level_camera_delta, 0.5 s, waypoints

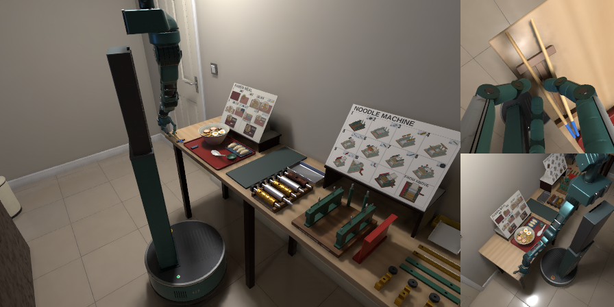R -464 806 1712, 21 97 14, 89 -13 -44, 23, tips 0 -20 153, 17 10 152, -17 10 152. Base. Camera 836, -2 50 87, 100 5 0

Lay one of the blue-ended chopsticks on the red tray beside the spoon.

R503509501500500500497t500503500i498499500m502499500
